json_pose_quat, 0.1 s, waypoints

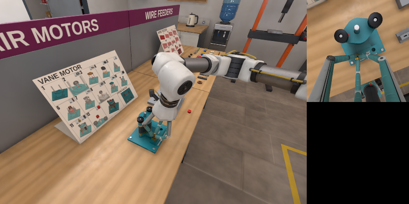R 574 -141 908, 21 -8 -98, -84 -52 -14, 6, tips 0 -10 198, 8 4 199, -7 5 197. Base. Camera 442 228 1377, 29 -74 -61, -92 -40 4
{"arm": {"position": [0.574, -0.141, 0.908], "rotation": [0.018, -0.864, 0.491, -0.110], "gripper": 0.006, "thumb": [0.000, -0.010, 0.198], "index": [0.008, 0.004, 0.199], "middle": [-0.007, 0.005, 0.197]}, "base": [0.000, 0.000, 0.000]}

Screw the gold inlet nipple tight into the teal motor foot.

{"arm": {"rotation": [0.046, -0.715, 0.690, -0.103], "gripper": 0.000, "thumb": [0.000, -0.004, 0.196], "index": [-0.002, 0.003, 0.195], "middle": [-0.005, 0.000, 0.196]}}
